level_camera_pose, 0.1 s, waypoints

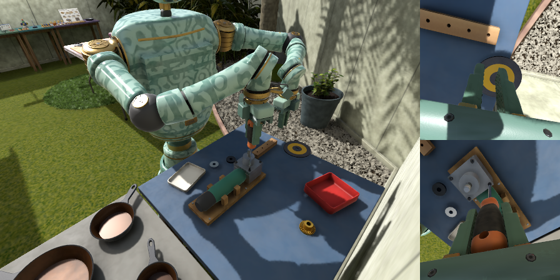R 107 376 529, -2 100 -1, 33 -1 -94, 30. L 268 471 746, 0 100 0, 74 1 68, 17. Base. Camera 585, -3 58 81, 100 5 0
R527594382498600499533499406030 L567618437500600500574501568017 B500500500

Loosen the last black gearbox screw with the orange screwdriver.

R527594382498600499549500413000
